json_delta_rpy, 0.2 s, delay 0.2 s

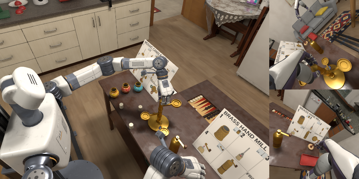R 600 -291 311, 0 0 -100, 100 0 0, 96, tips 15 -12 123, 21 106 124, 4 106 125, -13 107 122, -28 104 102. L 660 132 235, 0 0 -100, -11 99 0, 17, tips 19 -31 124, 23 -64 125, 4 -62 124, -10 -40 59, -21 -40 53. Base. Camera 360 -503 1044, 15 68 -72, 98 -21 0

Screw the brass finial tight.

{"left": {"position": {"x": -0.2, "y": 0.1, "z": -0.4}, "rotation": {"roll": -0.1, "pitch": 0.0, "yaw": 1.6}, "grip": 0.23, "thumb": {"thumb_x": 1.1, "thumb_y": 10.2, "thumb_z": 2.2}, "index": {"index_x": 0.6, "index_y": -7.8, "index_z": 0.9}, "middle": {"middle_x": -0.4, "middle_y": -6.7, "middle_z": 1.3}, "ring": {"ring_x": 0.1, "ring_y": 1.2, "ring_z": 1.3}, "little": {"little_x": -0.3, "little_y": 0.0, "little_z": 1.0}}}
